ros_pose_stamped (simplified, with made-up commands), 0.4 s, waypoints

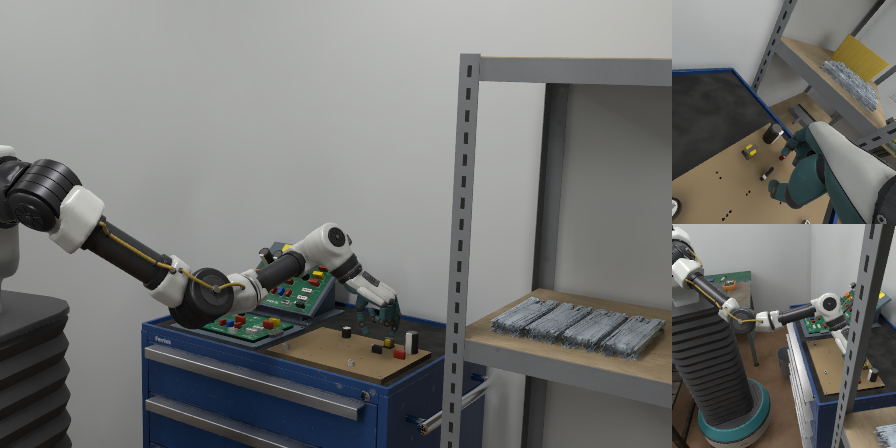R 497 -643 53, 11 -2 -99, 14 -99 3, 24, tips 15 20 124, 15 74 125, 6 44 74, -9 40 65, -21 39 59. Base. Camera -1160 -1129 590, 93 33 -18, 34 -94 3
pose: {position: {x: 0.4971, y: -0.6430, z: 0.0529}, orientation: {x: 0.996, y: 0.070, z: 0.057, w: 0.012}}
gripper: {position: 0.0243}
thumb: {thumb_x: 0.0155, thumb_y: 0.0197, thumb_z: 0.1241}
index: {index_x: 0.0153, index_y: 0.0743, index_z: 0.1252}
middle: {middle_x: 0.0064, middle_y: 0.0437, middle_z: 0.0738}
ring: {ring_x: -0.0095, ring_y: 0.0404, ring_z: 0.0655}
little: {little_x: -0.0212, little_y: 0.0387, little_z: 0.0592}
base: {forward: 0.0000, left: 0.0000, turn_left: 0.000}

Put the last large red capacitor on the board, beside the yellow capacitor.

pose: {position: {x: 0.4881, y: -0.6920, z: 0.0363}, orientation: {x: 0.989, y: -0.121, z: 0.082, w: 0.027}}
gripper: {position: 0.0244}
thumb: {thumb_x: 0.0155, thumb_y: 0.0196, thumb_z: 0.1241}
index: {index_x: 0.0153, index_y: 0.0750, index_z: 0.1253}
middle: {middle_x: 0.0063, middle_y: 0.0438, middle_z: 0.0732}
ring: {ring_x: -0.0095, ring_y: 0.0405, ring_z: 0.0655}
little: {little_x: -0.0210, little_y: 0.0385, little_z: 0.0592}
base: {forward: 0.0000, left: 0.0002, turn_left: 0.000}
